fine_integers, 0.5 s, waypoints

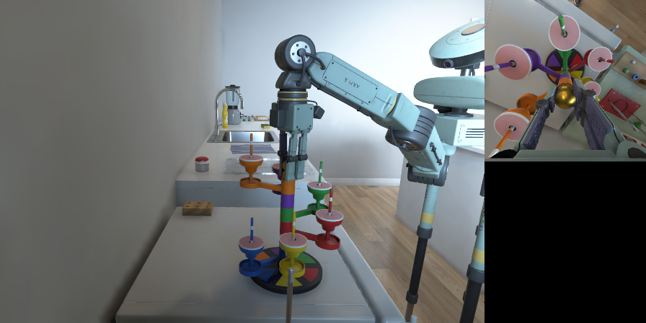R 754 324 1107, 0 0 -100, -47 88 0, 27. Base. Camera 867 972 1292, -1 -97 -25, -100 1 0
75360,32394,110743,-7623,30465,21,2704,0,0,0

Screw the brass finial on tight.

75389,32417,110755,-7343,30534,20,4816,18,21,0
